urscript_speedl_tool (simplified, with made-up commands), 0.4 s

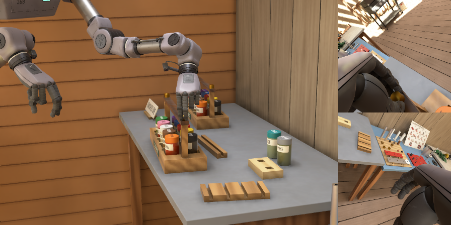R -361 319 1355, 0 100 0, 86 0 -50, 63, tips 14 8 124, 24 85 125, 5 85 126, -11 40 66, -27 38 59. L 36 396 1559, 1 100 0, 11 0 99, 12, tips 15 -31 124, 21 -57 126, 5 -59 125, -12 -43 56, -28 -40 51. Base. Camera 588, -1 24 97, 100 3 0

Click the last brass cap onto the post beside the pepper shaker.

right: speedl(in_tool([0.000, 0.000, 0.000, 0.00, 0.00, 0.00]), a=5)
right: rq_move(87)
right: set_thumb([0.000, 0.000, 0.000])
right: set_index([0.000, 0.000, 0.000])
right: set_middle([0.000, 0.000, 0.000])
right: set_ring([0.000, 0.000, 0.000])
right: set_little([0.000, 0.000, 0.000])
left: speedl(in_tool([-0.001, 0.001, 0.018, 0.00, 0.00, 0.00]), a=5)
left: rq_move(254)
left: set_thumb([0.003, -0.024, -0.015])
left: set_index([-0.003, 0.013, -0.008])
left: set_middle([0.000, 0.015, -0.009])
left: set_ring([0.000, 0.000, 0.000])
left: set_little([0.000, 0.000, 0.000])
set_base([0.000, 0.000, 0.000])
